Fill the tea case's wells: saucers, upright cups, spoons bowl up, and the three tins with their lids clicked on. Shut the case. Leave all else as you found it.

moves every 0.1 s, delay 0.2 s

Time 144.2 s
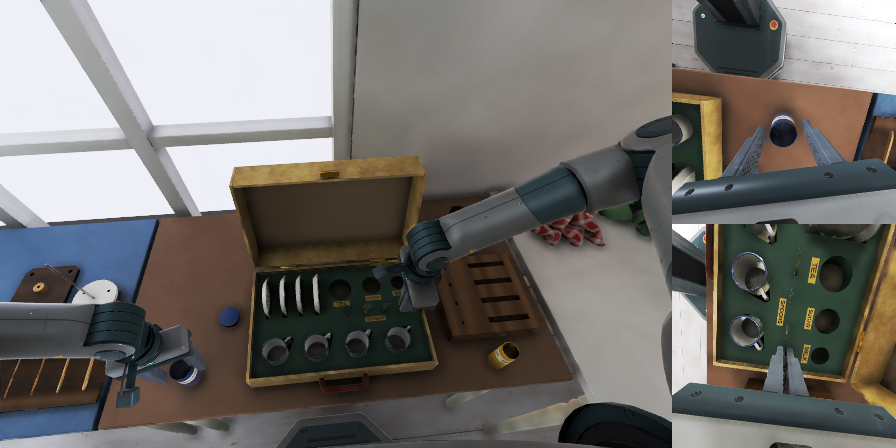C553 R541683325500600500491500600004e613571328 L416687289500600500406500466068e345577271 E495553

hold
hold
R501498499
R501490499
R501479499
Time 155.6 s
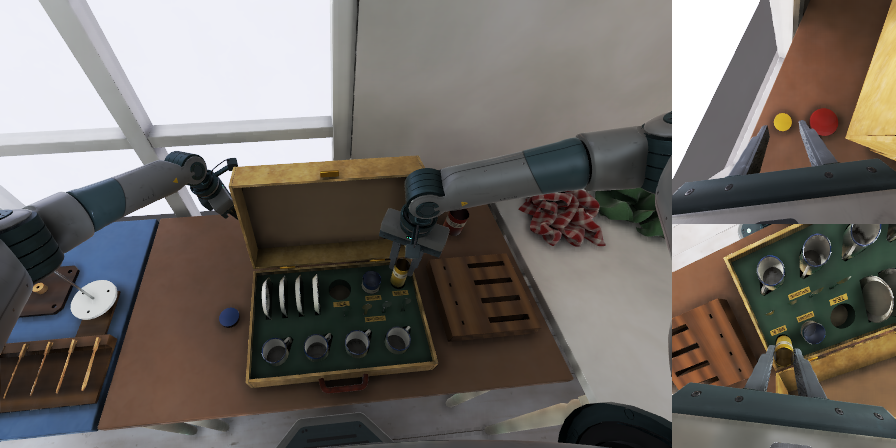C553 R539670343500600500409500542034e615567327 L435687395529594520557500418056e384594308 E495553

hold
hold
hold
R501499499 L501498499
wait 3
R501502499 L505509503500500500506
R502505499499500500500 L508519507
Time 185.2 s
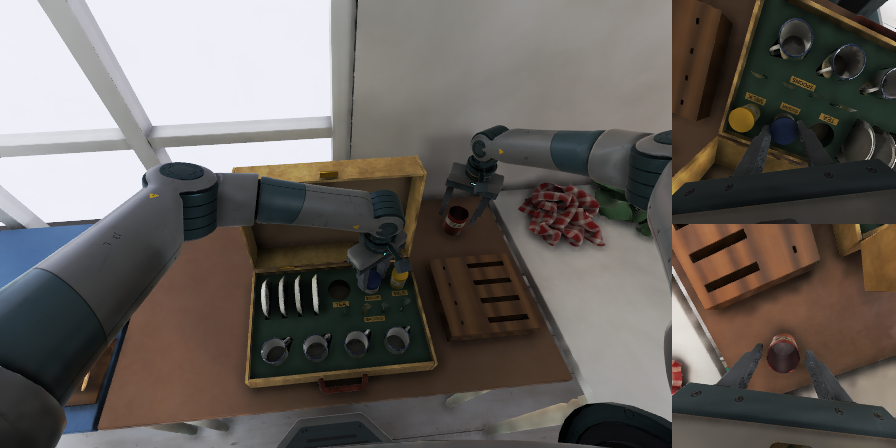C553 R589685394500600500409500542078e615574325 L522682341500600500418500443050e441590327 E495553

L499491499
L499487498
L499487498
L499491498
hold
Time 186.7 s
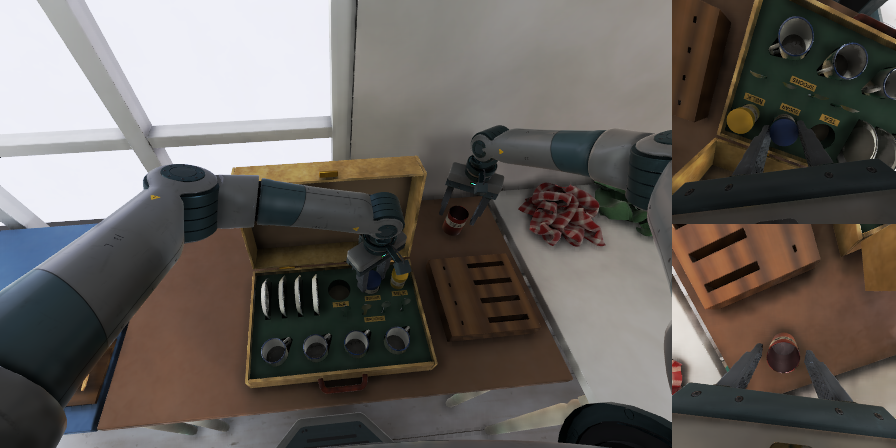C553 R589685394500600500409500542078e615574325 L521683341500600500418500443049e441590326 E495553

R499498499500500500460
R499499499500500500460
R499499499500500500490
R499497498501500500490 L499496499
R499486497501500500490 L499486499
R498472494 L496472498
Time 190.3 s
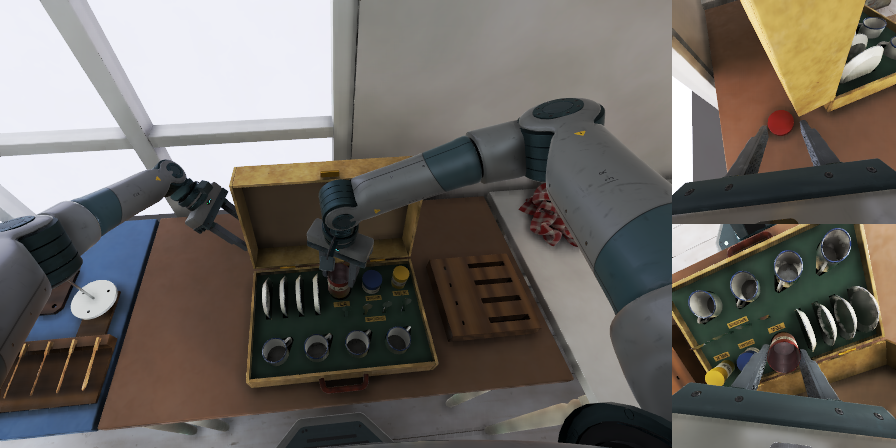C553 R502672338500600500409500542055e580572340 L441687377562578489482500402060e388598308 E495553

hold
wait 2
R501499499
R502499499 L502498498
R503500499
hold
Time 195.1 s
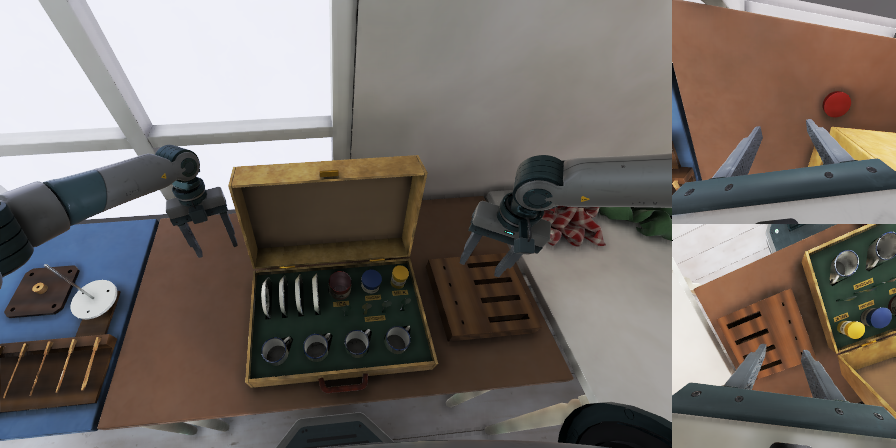C553 R582660338500600500409500542066e646554298 L421683367513597478588499547082e380588308 E495553

L540499526488460488500
L548501528491464488500
L546505523494473491500
L535509513497483494500
L521510505
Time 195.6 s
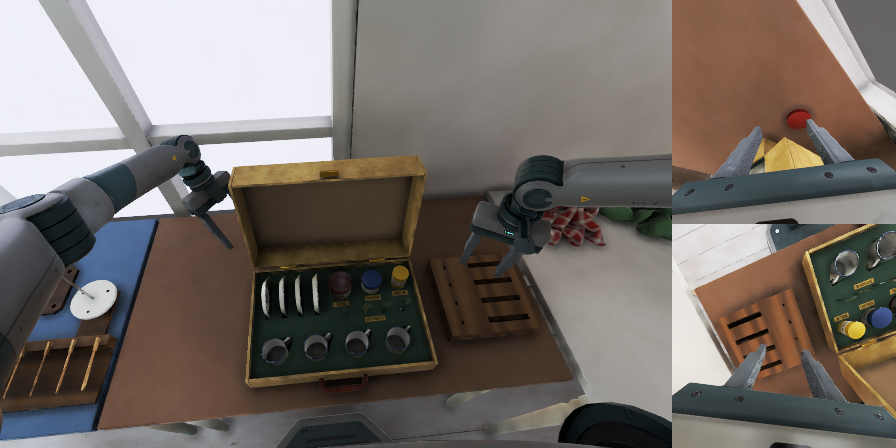C553 R582660338500600500409500542066e646554298 L438683378541588476549500587082e396594315 E495553

L509509500500497499500
L504506498
hold
hold
hold
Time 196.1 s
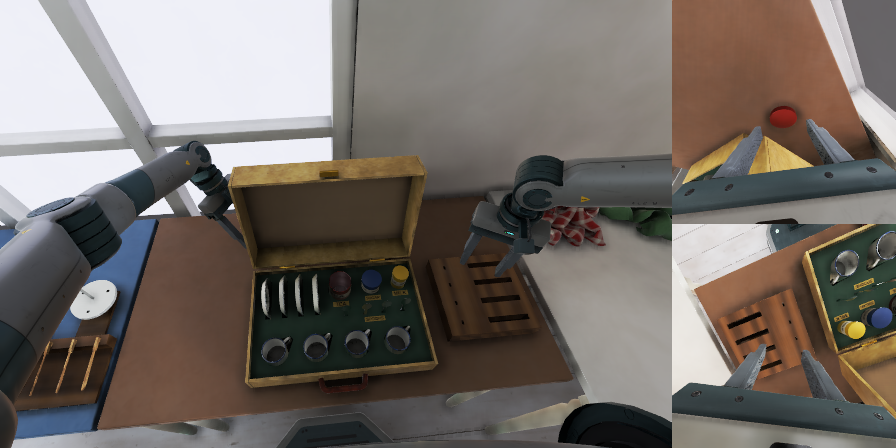C553 R582660338500600500409500542066e646554298 L444687380545587478542500591082e400597316 E495553

hold
hold
hold
R499499499 L499499498
R498499499 L498499498
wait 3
L500500498
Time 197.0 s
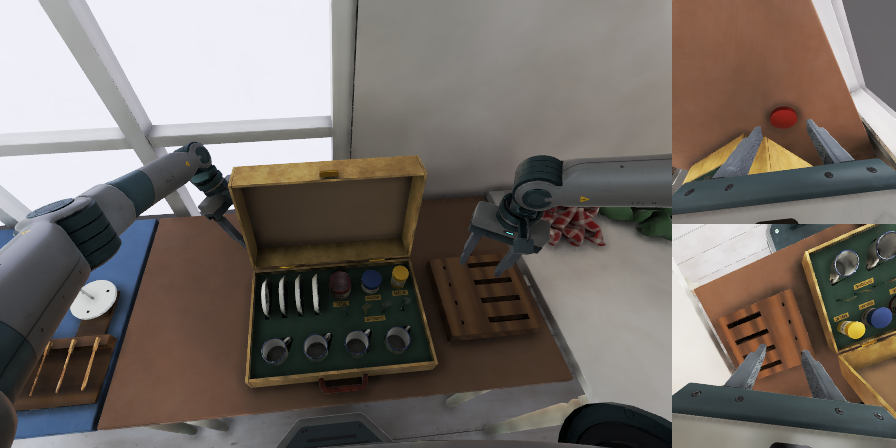C553 R582660338500600500409500542066e646554298 L444687380545587479543500591082e400597315 E495553

L504509496
L509519494
L512524493
L511522494501500500500
L508516495
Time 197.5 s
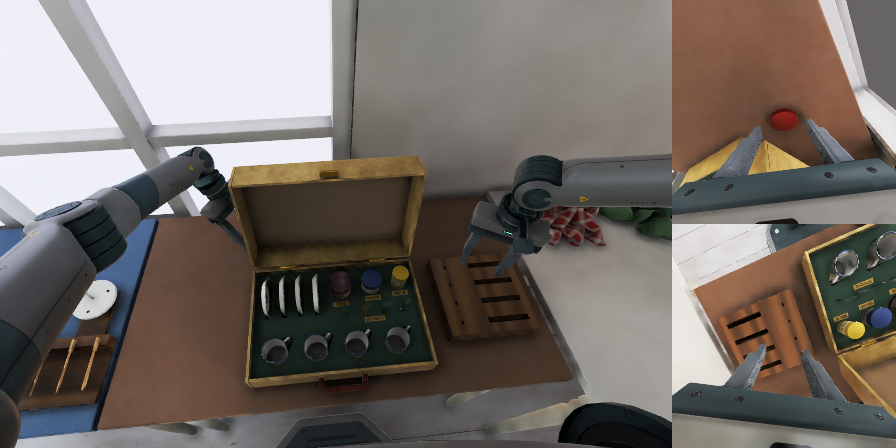C553 R582660338500600500409500542066e646554299 L446691379545587478542500591082e402598315 E495553

L505510495
L503504497
L501501498
hold
hold
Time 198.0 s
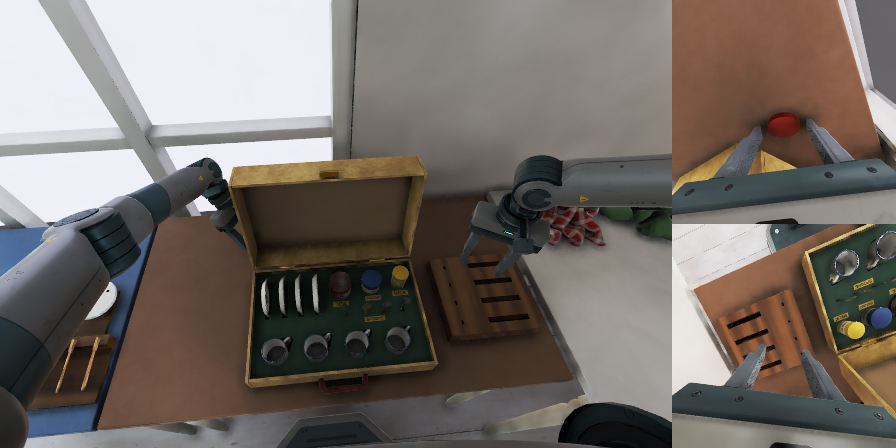C553 R582660338500600500409500542066e646554298 L449697378545587479542500591082e406602315 E495553

hold
L499499498500500500460
L499499498500500500460
L499498498500500500460
L499498498500500500490
L495492500500500500490
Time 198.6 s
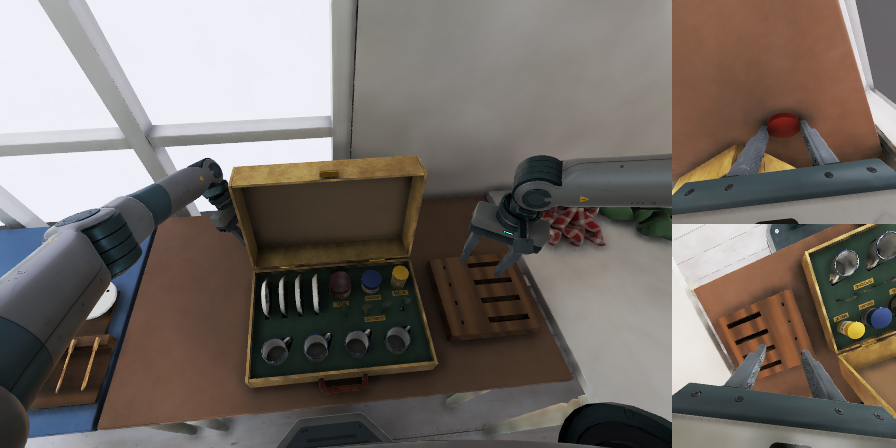C553 R582660338500600500409500542066e646554298 L449697377545587479543500591059e406602315 E495553

L489482502500500500490
L478467501500499500500
L465455496500498500500
L457453484500496499500
L460459469500494499500
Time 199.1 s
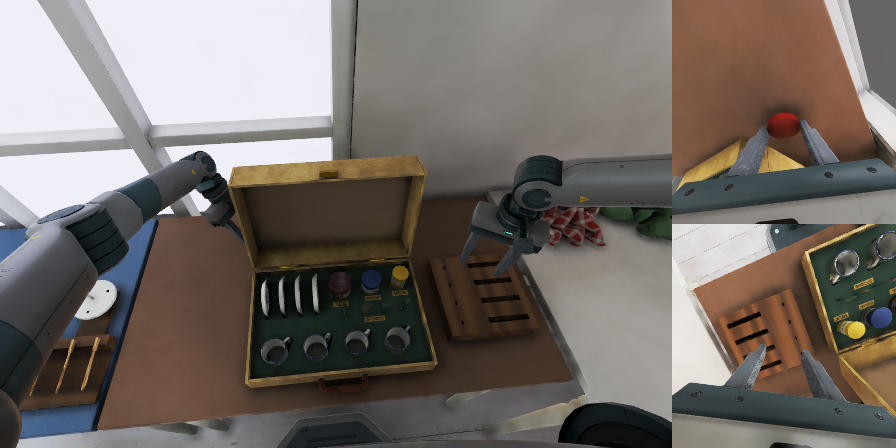C553 R581660338500600500409500542066e646554298 L442688378544587479542500591059e397597313 E495553

L468467456500492499500
L482471447499489499500
L496472442499488499500
L510471438499486498500
L522471434499485498500
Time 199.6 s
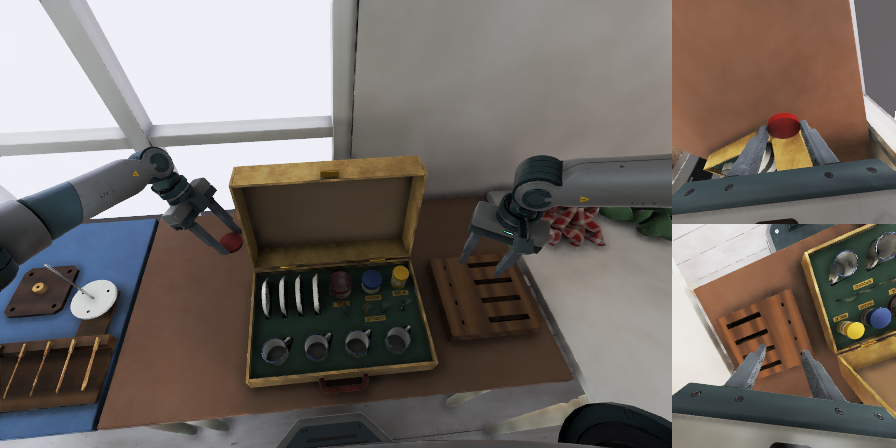C553 R582660338500600500409500542066e647554299 L431674362546587486529499596059e367590295 E495553

L536473438499485498500
L551476445499485499500
L565482460499487499500
L576488477499489499500e519511520
L581494491499492498500e533517534
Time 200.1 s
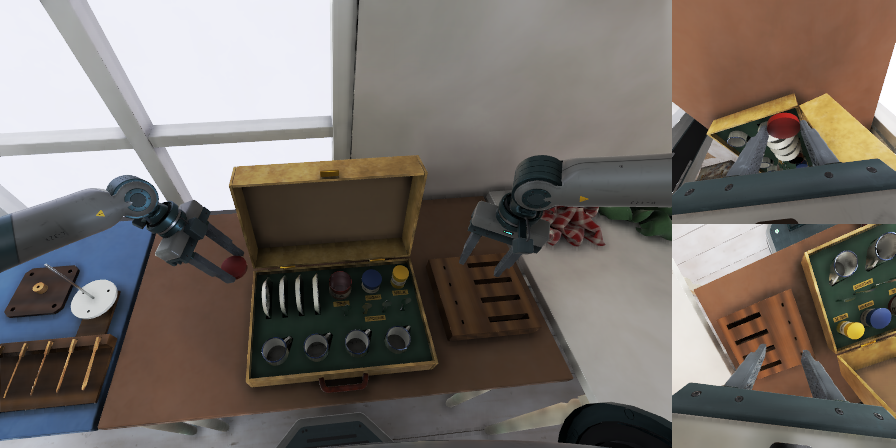C553 R582660339500600500409500542066e647554299 L446663338549587497508499600059e354587282 E495553

L583497499500493499500
L583499502500494499500
L582499503501494499500
L578501504501494500500e558523537
L572503504501495500500e557520533
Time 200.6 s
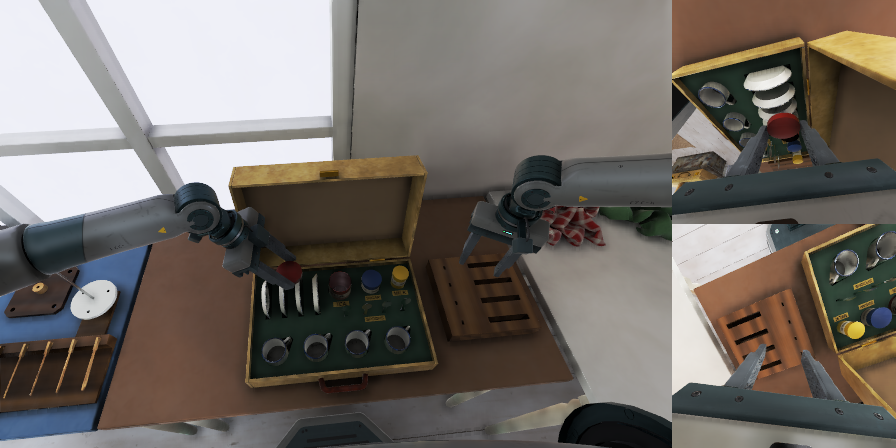C553 R582660339500600500409500542066e646554299 L481663337550587501497500600059e372596297 E495553

L557506503500496500500e547516524
L536510501
L517511500
L506510499501499499500
L501506499
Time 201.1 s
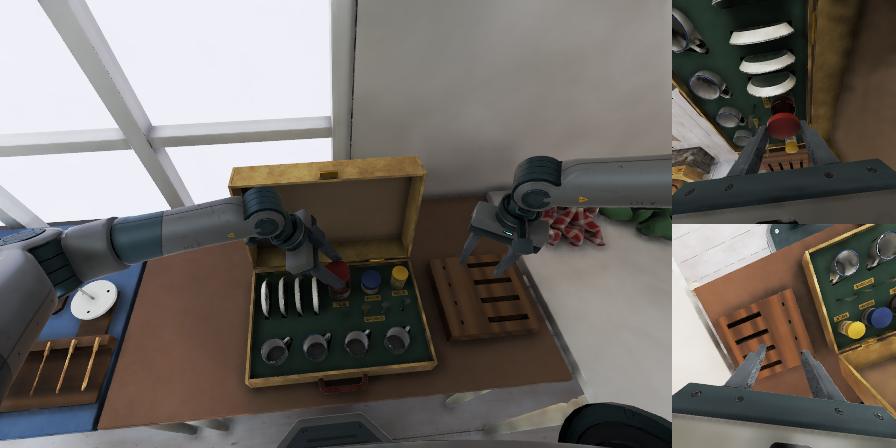C553 R581660338500600500409500542066e646554299 L502666338549587504492500600059e389603306 E495553

hold
hold
hold
hold
L499499499
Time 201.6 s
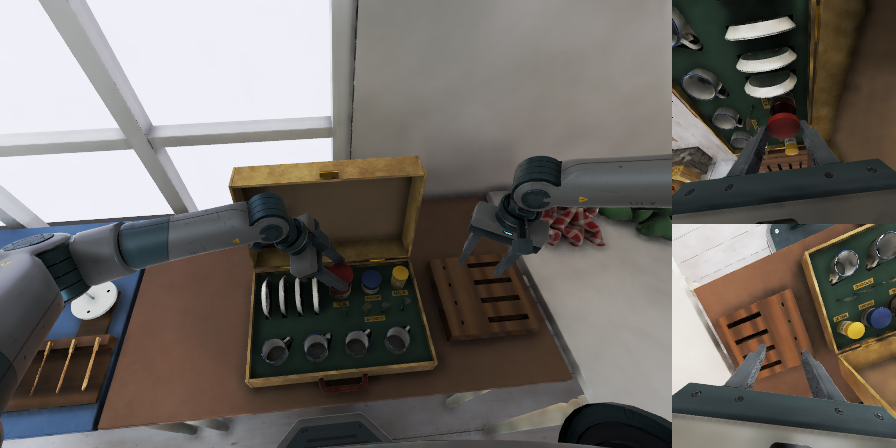C553 R581660339500600500409500542066e646554299 L503668338550587505491500600059e390605305 E495553

hold
hold
hold
L499499500
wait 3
L499509499
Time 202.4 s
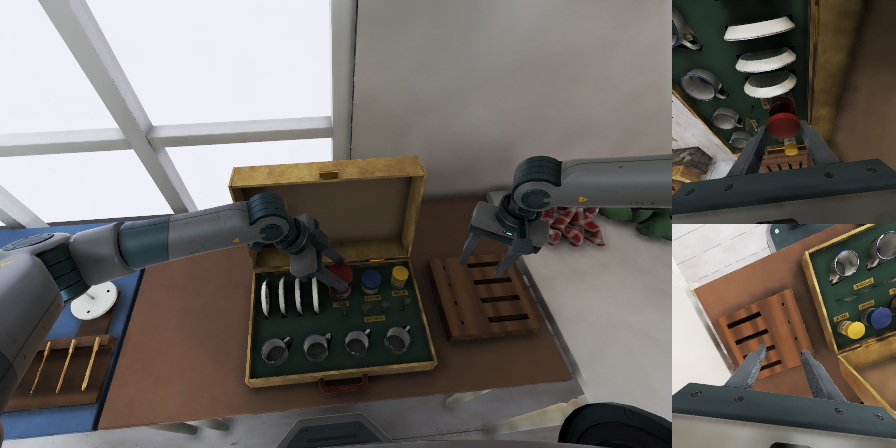C553 R581660339500600500409500542066e646554299 L503668338550587505491500600059e390604305 E495553

L499518499
L499522499
L499519499
L499514499
L499511499
L499510499
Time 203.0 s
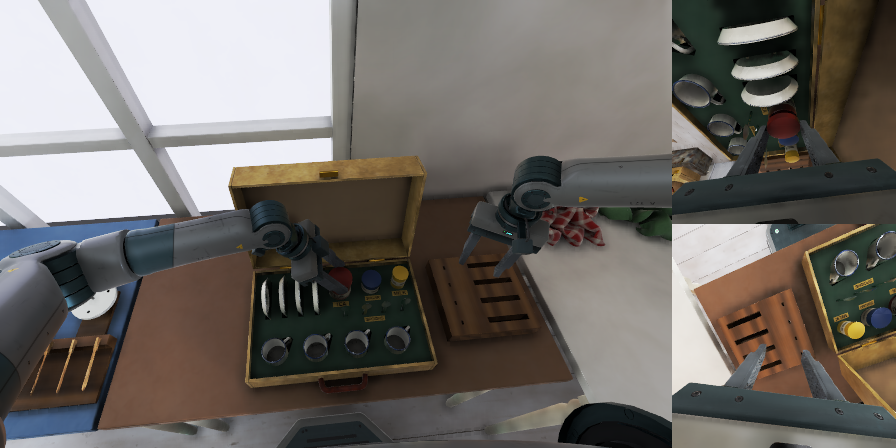C553 R581660339500600500409500542066e646554299 L503675338550587504492500600059e391608303 E495553

L499510498e503502501
L499510499
L498511499
hold
hold
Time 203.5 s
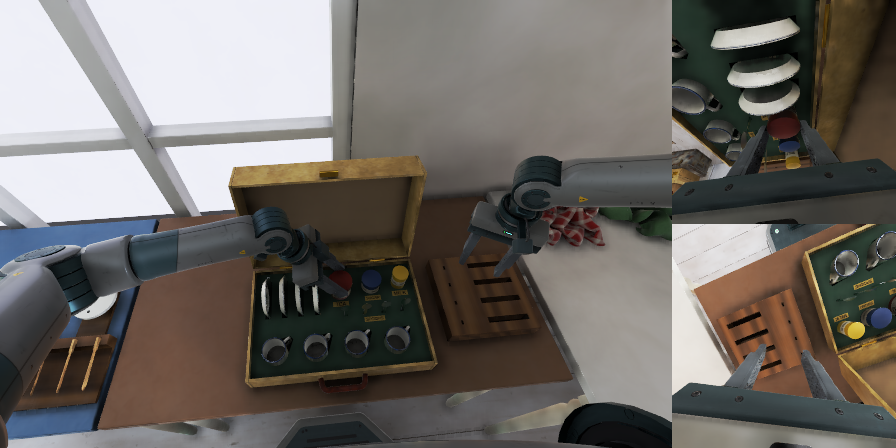C553 R581660339500600500409500542066e646554299 L503678339550586505491500600059e391609303 E495553

L498501499
L498494498
L499491498
L499489499500500501500
L499491499
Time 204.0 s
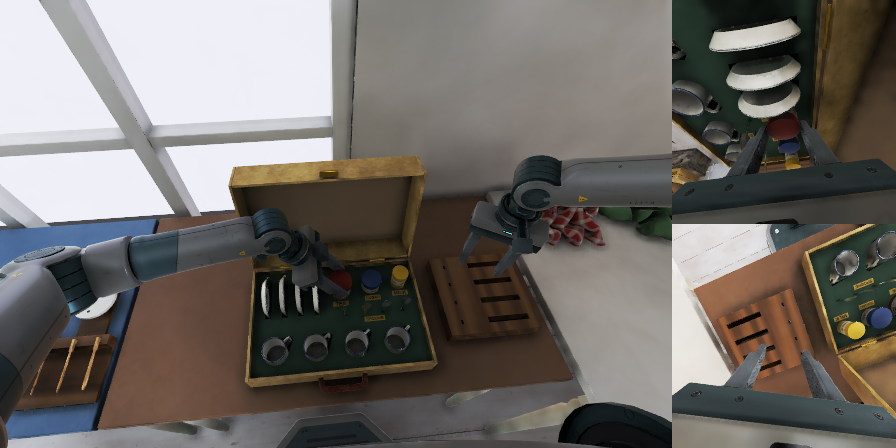C553 R581660339500600500409500542066e646554299 L503678338550587505491500600059e391609303 E495553

hold
hold
hold
hold
L500506499
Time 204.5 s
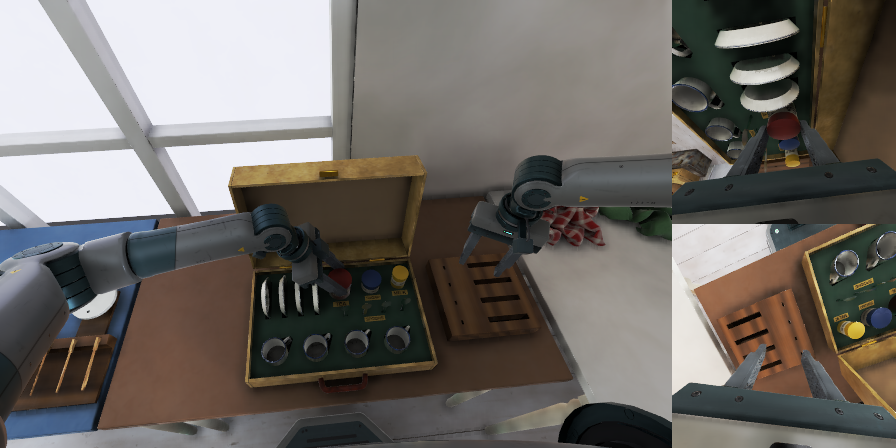C553 R581660339500600500409500542066e646554299 L503676339549587505491500600059e391608304 E495553

L500511499
L500511498
hold
hold
hold
L499502499500500500511
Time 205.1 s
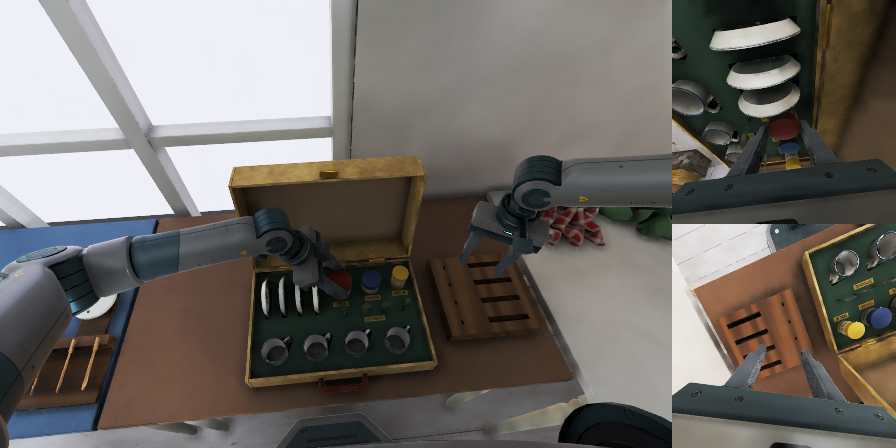C553 R581660339500600500409500542066e646554299 L503679339550587505491500600059e392610303 E495553

hold
hold
hold
L495493498
L489483498
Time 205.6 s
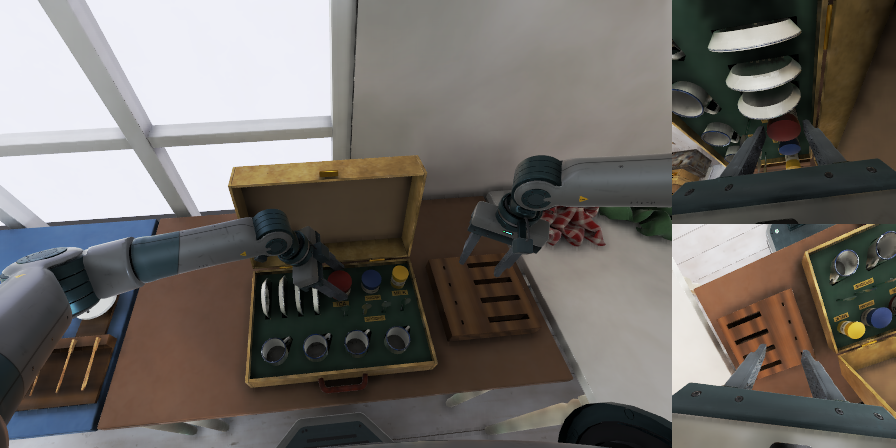C553 R581660339500600500409500542066e646554299 L503679338550587505491500600070e392610302 E495553

L481468497500502501500e483478505
L475452495500505502500e477466509
L471439496500511504500
L471430496499517506500
L475425499500525508500
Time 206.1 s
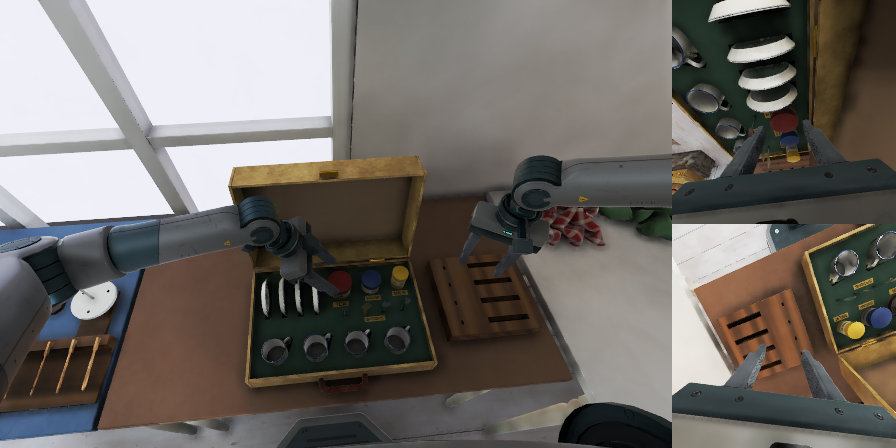C553 R581660339500600500409500542066e646554299 L496665338548588503496499600070e384600305 E495553

L480422502501532510500
L485421505502538512500
L489421508504542513500
L493423513506544513500
L497425518508544513500
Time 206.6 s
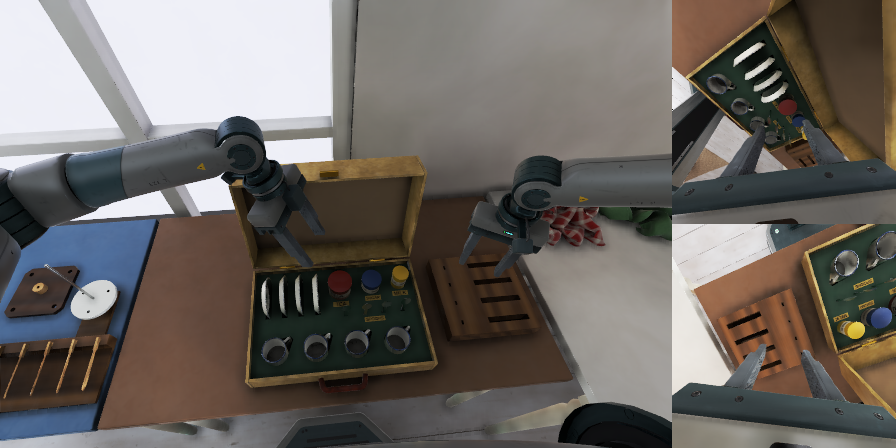C553 R582660339500600500409500542066e646554299 L488637339535593488535499594070e384581314 E495553

L501429525509544512500
L507433533511544511500
L513439542512544509500
L519443549513544507500
L521457548512538505500
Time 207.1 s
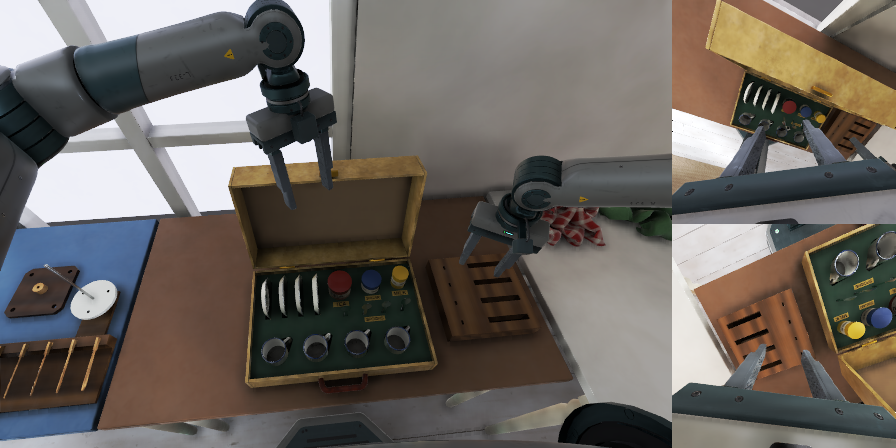C553 R581660338500600500409500542066e646554299 L489605352507599488588500548070e405550329 E495553

L519477542510530503500
L513505529507519501500
L506531516
L501543507
L499540502
